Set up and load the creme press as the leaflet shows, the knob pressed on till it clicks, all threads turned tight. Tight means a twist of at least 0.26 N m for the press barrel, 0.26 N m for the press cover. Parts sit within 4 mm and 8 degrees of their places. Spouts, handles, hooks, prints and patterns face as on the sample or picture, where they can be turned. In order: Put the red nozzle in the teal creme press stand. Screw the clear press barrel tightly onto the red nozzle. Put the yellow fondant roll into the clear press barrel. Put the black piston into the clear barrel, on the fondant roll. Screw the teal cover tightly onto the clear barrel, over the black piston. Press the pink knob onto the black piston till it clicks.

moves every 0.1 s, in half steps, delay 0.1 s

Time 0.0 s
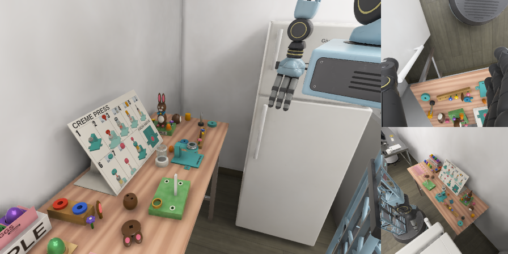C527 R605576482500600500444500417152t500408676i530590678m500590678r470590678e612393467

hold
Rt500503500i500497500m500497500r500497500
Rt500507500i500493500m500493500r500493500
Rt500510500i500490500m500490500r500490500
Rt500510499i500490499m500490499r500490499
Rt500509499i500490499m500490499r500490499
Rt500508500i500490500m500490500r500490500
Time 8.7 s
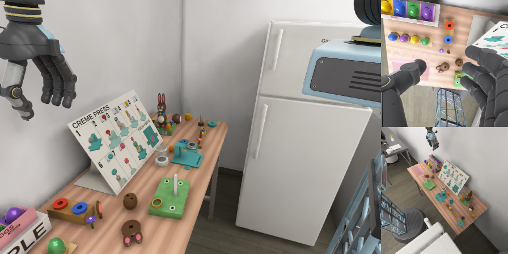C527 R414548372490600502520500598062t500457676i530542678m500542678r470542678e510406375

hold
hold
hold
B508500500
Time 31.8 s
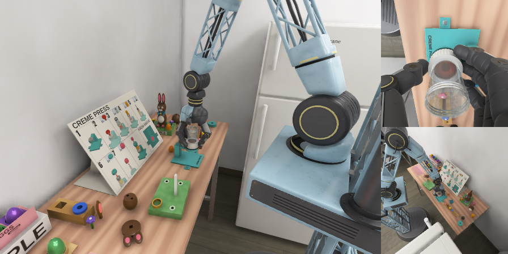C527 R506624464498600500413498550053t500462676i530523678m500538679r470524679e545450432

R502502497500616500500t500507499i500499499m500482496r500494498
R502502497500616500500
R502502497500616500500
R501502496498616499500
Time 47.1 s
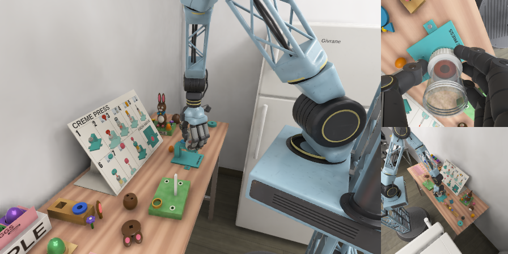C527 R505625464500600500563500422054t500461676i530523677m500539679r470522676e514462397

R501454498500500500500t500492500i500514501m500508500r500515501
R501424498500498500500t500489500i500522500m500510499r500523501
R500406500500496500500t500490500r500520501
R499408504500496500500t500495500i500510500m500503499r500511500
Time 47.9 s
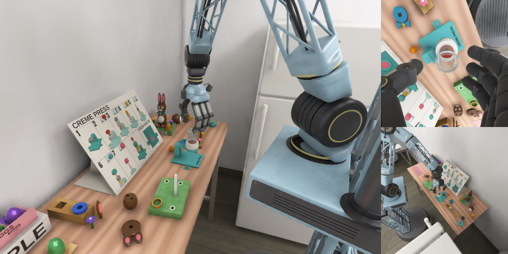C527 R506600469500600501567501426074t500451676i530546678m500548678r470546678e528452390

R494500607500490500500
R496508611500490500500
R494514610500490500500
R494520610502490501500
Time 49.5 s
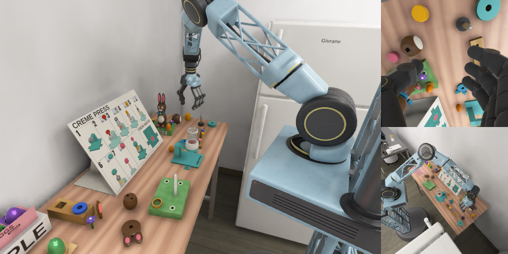C527 R501613558501600500586499448071t500451676i530546678m500546678r470545678e511494458

R494534597502494501500e513576577
R495538575e514562559
R497534548502498504500e509544539
R496518522503498502500e504520518
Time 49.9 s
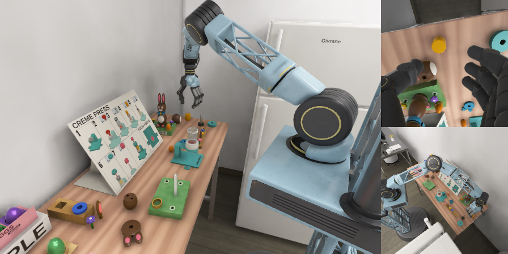C527 R500620576501600499587499452071t500451676i530546678m500546678r470545678e514508471

R500506507e500506503
hold
hold
hold
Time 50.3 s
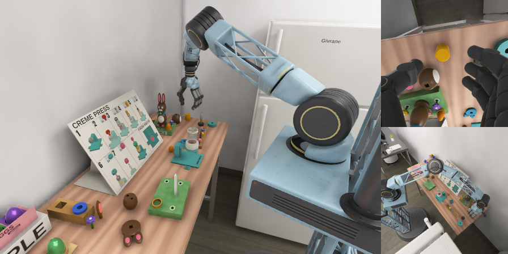C527 R500622578500600500588500452071t500451676i530546678m500546678r470545678e514509472

hold
R497520498t500503500i500497500m500497500r500497500
R492540497t500505500i500495500m500495500r500495500
R492558497
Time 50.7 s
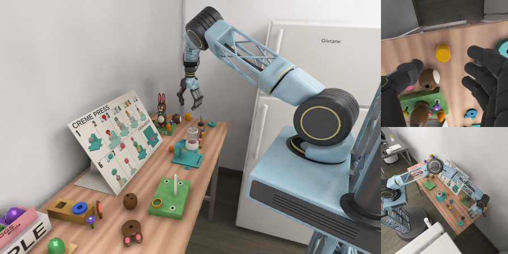C527 R500626578500600501588500452067t500453676i530544678m500544678r470543678e513511472

R496558499499498502500t500505500i500495500m500495500r500495500
R500548500t500505500
R500536500500500500500t500507499i500497500m500497500r500497500
R498524499t500501500i500499500m500499500r500499500
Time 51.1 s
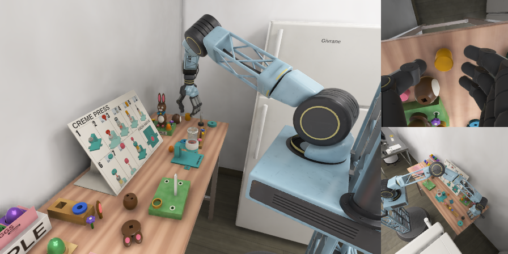C527 R499636578500600500588500453057t500459676i530539678m500539678r470539678e512516475

R498518499t500502500i500499500m500499500r500499500
R500512500t500499500
hold
hold
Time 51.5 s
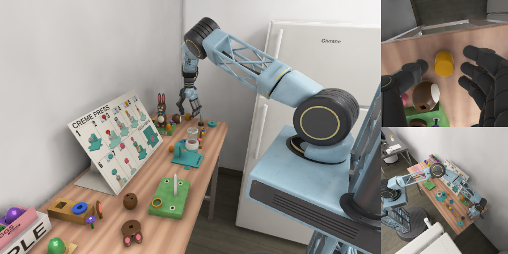C527 R499639578500600500588500453056t500459675i530538678m500538678r470538678e512518475

hold
Rt500511500m500489500
Rt500512500
Rm500490500
hold
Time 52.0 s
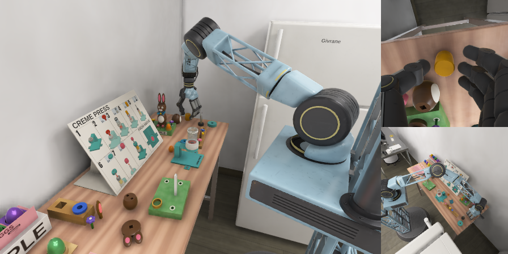C527 R499639578500600500588500453039t500468675i530538678m500530678r470538678e512518475

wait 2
Rt500502501
Rt500503501m500498500
hold
Rt500503501m500496501
hold
Rt500501499m500495500
R501498498t500500498
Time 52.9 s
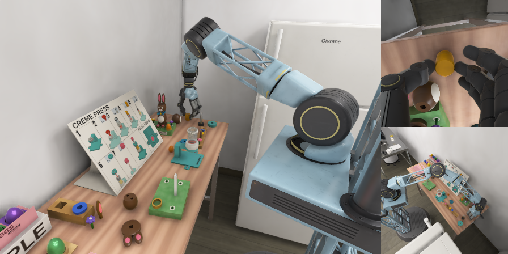C527 R499638578500600500588500453031t500472677i530538678m500527679r470538678e512517475

R500480500t500499497m500495497
R500454500
R501420496500498500500
R502400487
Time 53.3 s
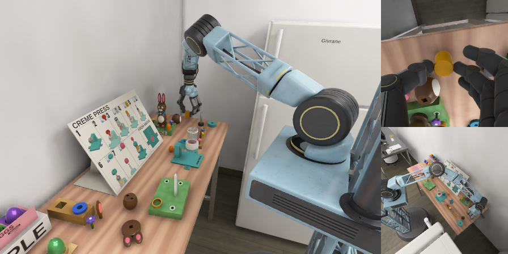C527 R499630577500600500588500453031t500470675i530538678m500524677r470538678e513512473

R503396465500492500500
R505406442500486500500e498416439
R505422419498480499500
R505436405498476499500
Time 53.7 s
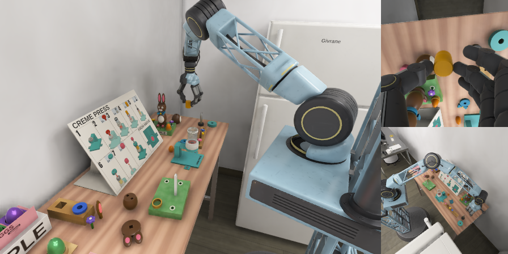C527 R500611566499600500592501461031t500469675i530538678m500524677r470538678e513495461

R507450399498472499500
R509458393498468499500
R507464389498468499500
R505470388498468499500
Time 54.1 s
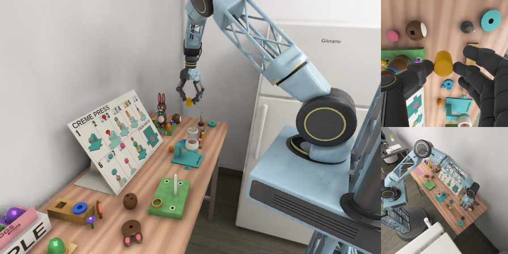C527 R501602545499600501598501481031t500469675i530538678m500524677r470538678e516477444

R507472389498468499500
R507474389498468499500
R508472387498468499500
R507472386498468499500
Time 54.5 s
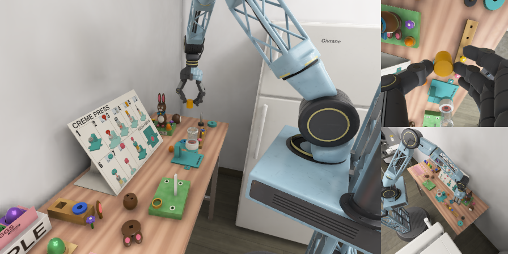C527 R502596522499600501600501504031t500469675i530538678m500524677r470538678e524462428

R507472389498468499500
R507474389498468499500
R507474389498468499500
R507474389498468499500
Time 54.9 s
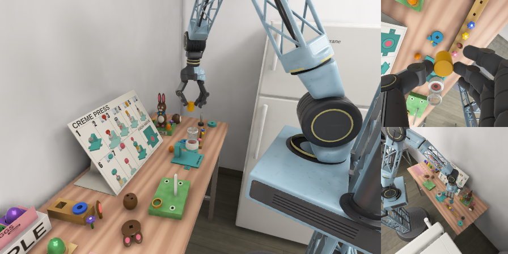C527 R504591499499600501596501527031t500469675i530538678m500524677r470538678e536450414

R507474389498470499500
R507478389498470499500
R507484389498474499500
R507490396498480499500
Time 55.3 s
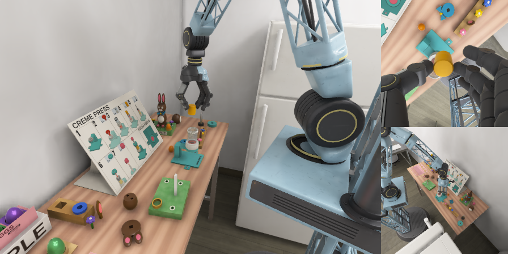C527 R505587476499600501589501546031t500469675i530538678m500524677r470538678e551441402

R505502422498486499500
R502512450498492499500
R501512478498496499500
hold
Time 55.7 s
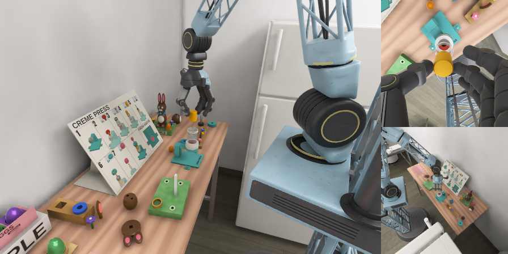C527 R506588464500600500585500553031t500469675i530538678m500524677r470538678e557438398

R500500500
hold
hold
hold
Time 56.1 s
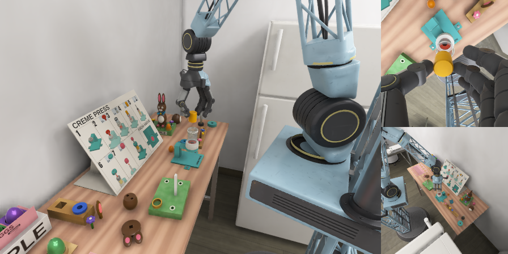C527 R505588464500600500585500553031t500469675i530538678m500524677r470538678e557439398

R503516502503500502500
R502534504508500503500
R502544504508500503500
R502538501505500504500
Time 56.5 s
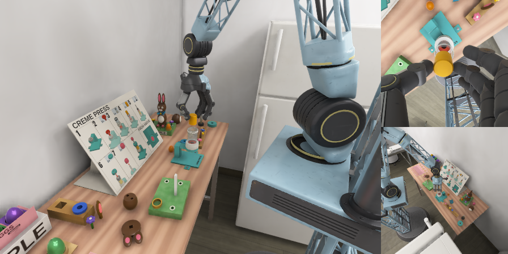C527 R506594464498600503585500553031t500469675i530538678m500524677r470538678e553440399

R502530501
R500522500
R500520500
R500518500
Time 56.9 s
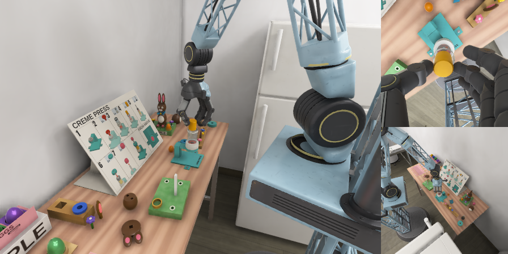C527 R506599464497600504585500553031t500470674i530538678m500524677r470538678e549441400

R500520500
R500520500
R500514500
Rt500501502m500504502
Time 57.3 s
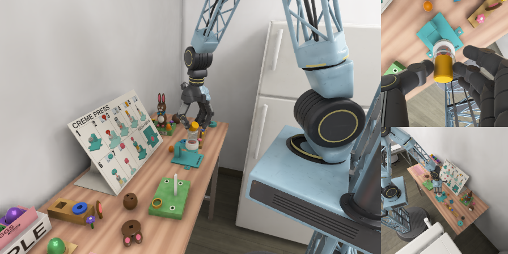C527 R506603464497600504585500553030t500470674i530538678m500524677r470538678e546443402

Rm500507503
Rm500509503
Rm500503501
Rm500498499
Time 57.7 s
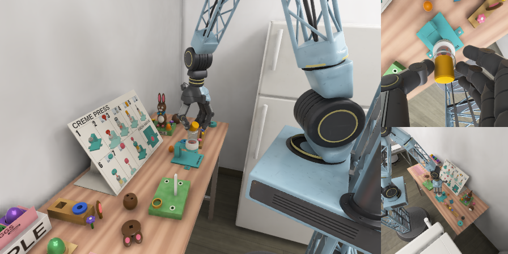C527 R506603464497600504585500553037t500471676i530538678m500531680r470538678e546443402

Rt500494499i500495500m500502498r500495500
Rt500492499i500496500m500504498r500496500
Rm500505499
R500500500t500496500m500503500
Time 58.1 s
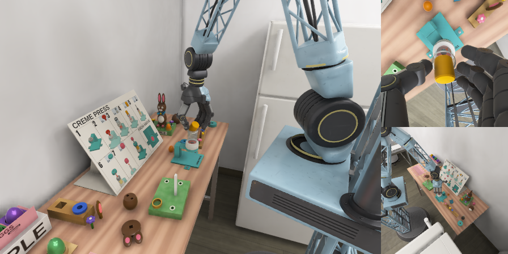C527 R506603464497600504585500553045t500465675i530535678m500533678r470535678e547443402

hold
R502498497
R505496494
R510494490
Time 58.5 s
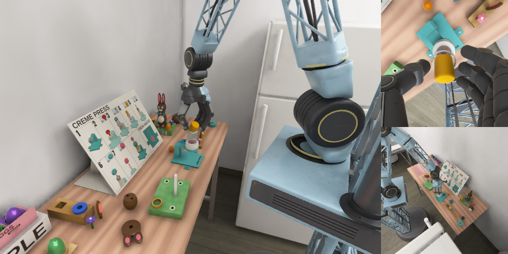C527 R506602464497600504585500553047t500463676i530535678m500534678r470534678e547442401

R510494490
R509494491
R505494494
hold
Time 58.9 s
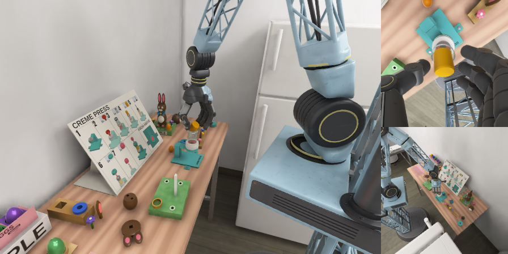C527 R508601462497600504585500553047t500463676i530535678m500534678r470534678e550441400

hold
hold
Rt500508500m500490500
hold
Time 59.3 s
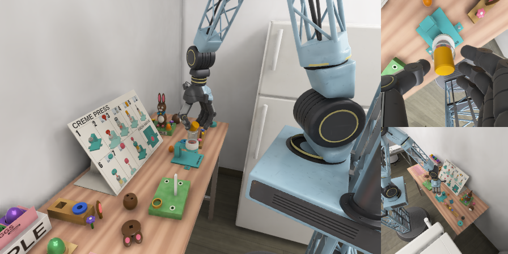C527 R508601462497600504585500553045t500465676i530535678m500533678r470534678e550441400

Rm500492500
hold
Rt500502500m500496500
Rt500503500m500495499
Rt500504500m500493499
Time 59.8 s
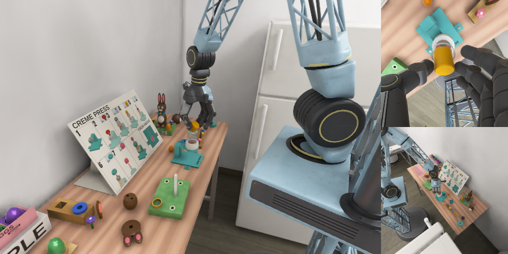C527 R508601462497600504585500553032t500470676i530535678m500526679r470534678e550441400

Rt500505500
Rm500492498
hold
hold
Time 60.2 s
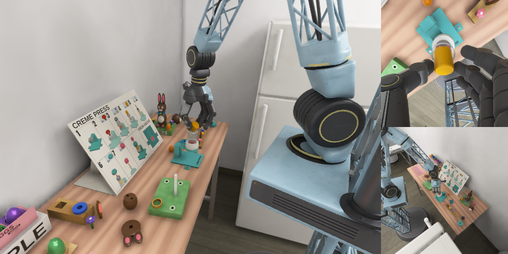C527 R508601462497600504585500553030t500471677i530535678m500525679r470534678e550441400

R500500500497500498500
R499498502493500492500
R495496504488500489500
R494494505485500484500
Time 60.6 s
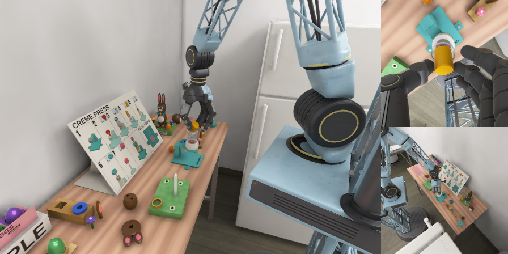C527 R508601462500600501585499553030t500471677i530535678m500524678r470534678e547442401

R492494507481500481500
R491496509478500479500
R491498509478500479500
R491498509479500477500
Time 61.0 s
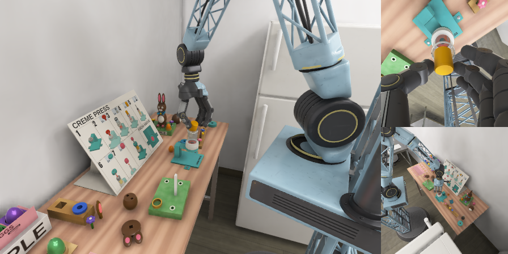C527 R507600463513598488584495553030t500471677i530535678m500524678r470534678e536448405

R494500508479500477500
R492502507480500480500
R494502508482500484500
R496502505485500487500
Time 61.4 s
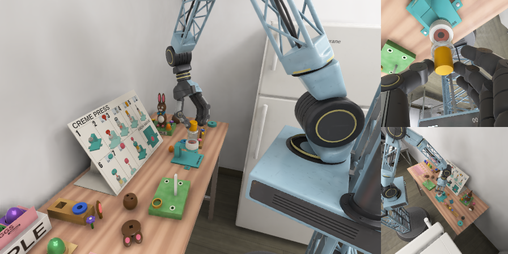C527 R505600464527593474583491554030t500471677i530535678m500524678r470534678e525456410

R499502502491500491500
hold
R500498500
hold
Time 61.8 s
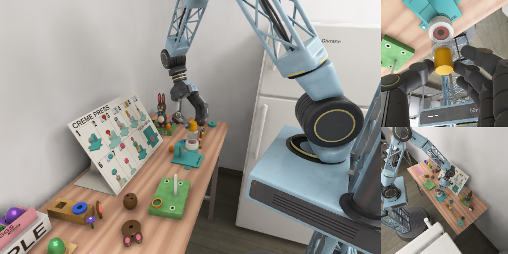C527 R505600464532590469583489555030t500471677i530535678m500524678r470534678e522458412

hold
hold
R500506500
R500510500
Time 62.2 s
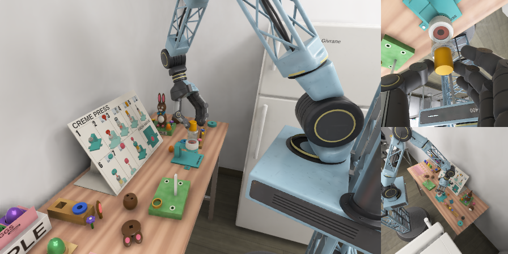C527 R505600465532590469583489555030t500471677i530535678m500524678r470534678e522458412

R500514500
R500512500
hold
R500502500
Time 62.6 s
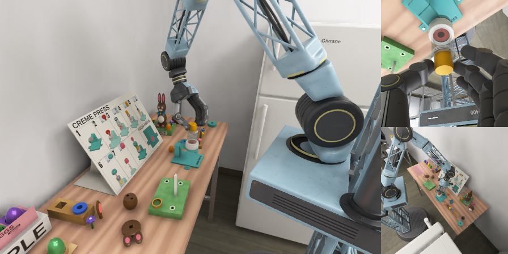C527 R505602465532590469583489555030t500471677i530535678m500524678r470534678e520459413

hold
hold
Rt500500499m500501500
Rt500500499m500501500
R502500501500502500500t500499500
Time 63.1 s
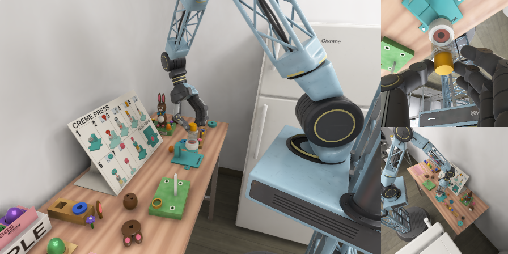C527 R505602464532590469583489555032t500471676i530535678m500526679r470534678e520459413

Ri500501500r500501500
Rt500499500i500502500r500502500
R499496502t500499500m500501500
R502486511t500497500i500504500m500503500r500504500
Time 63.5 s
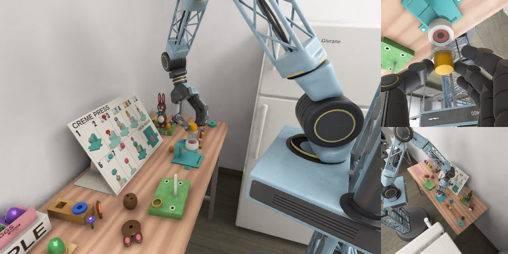C527 R505602465532590469583489554034t500469677i530536678m500526679r470536678e520459413

R504476528500496500500t500493500i500505500m500507500r500505500
R511478560502490501500i500504500m500508499r500504500
R513488587504484505500t500496499i500501500r500501500
R514498602506474509500i500499500r500499500
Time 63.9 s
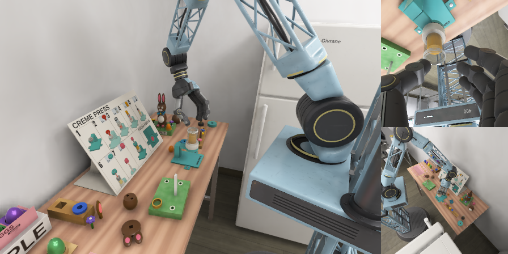C527 R507599476532590472580490559047t500463677i530540678m500533678r470540678e522460417

R516504606509464511500i500498500m500501500r500498500
R516510606511458513500i500497500r500497500
R516514606509456514500i500497500
R518516607508456516500i500497500r500497500
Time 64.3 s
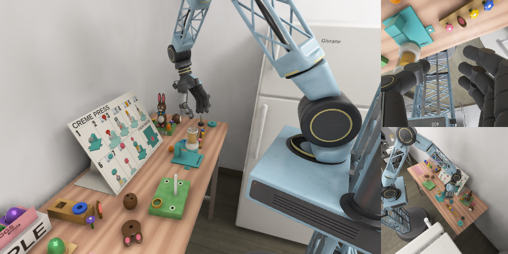C527 R510600498530594485562493578048t500463676i530537678m500534678r470537678e523461426

R518516607507456518500i500497500r500497500
R519516606506454519500
R516516606506454519500
R518518607504454518500
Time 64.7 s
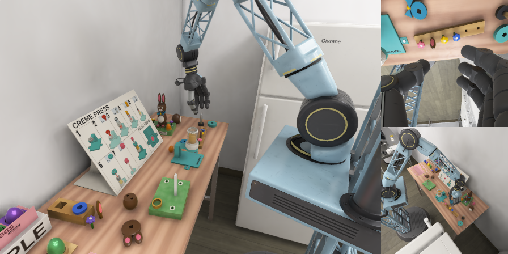C527 R514604520521598497535496594048t500463676i530535678m500534678r470535678e528463438

R518518607501456518500
R516520606499456519500
R518520605499456519500
R517526602499460519500
